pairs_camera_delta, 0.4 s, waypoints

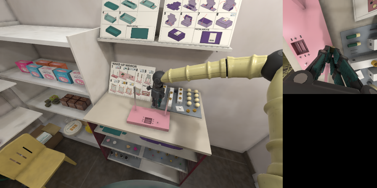R 112 78 822, 1 77 63, 75 -42 51, 14. Base. Camera 677, 0 -78 -63

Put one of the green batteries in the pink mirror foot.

position x=-36 y=+41 z=-31 rotation rx=-0.5 ry=-17.4 rz=-13.5 grip=-5 | base forward=+0 left=+0 turn_left=+0.0
